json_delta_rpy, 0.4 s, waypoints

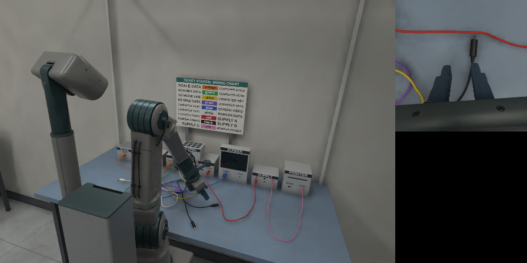R 402 -92 60, 35 -34 -87, -70 -72 0, 27. Base. Camera -502 -355 701, 89 30 -33, 33 -94 3

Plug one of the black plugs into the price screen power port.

{"arm": {"position": {"x": 13.3, "y": -44.7, "z": -42.3}, "rotation": {"roll": -0.5, "pitch": 0.1, "yaw": -9.2}}}
